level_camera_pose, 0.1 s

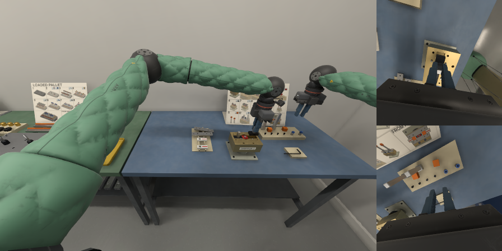R 625 364 611, 0 100 0, 97 0 -23, 18. L 337 385 505, 0 100 0, -1 0 -100, 11. Base. Camera 545, 0 58 81, 100 1 0
R656591403500600500597500477018 L584596376500600500499500400011 B500500500

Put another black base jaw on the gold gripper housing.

L584598376497600496499496400000
